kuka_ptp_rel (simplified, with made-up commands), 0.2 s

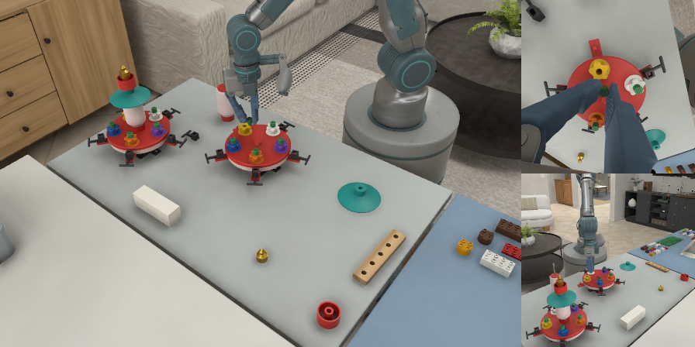R joints 37 15 116 2 50 -82, 412 -261 870, -2 3 -100, -69 72 4, 13. Torso joints 35. Base. Camera 1216 465 1640, -56 -49 -67, -64 77 -3

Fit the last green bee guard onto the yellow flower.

PTP_REL {A1 1.85, A2 1.49, A3 -0.63, A4 0.17, A5 -0.83, A6 0.82}
GRIP(0.0)
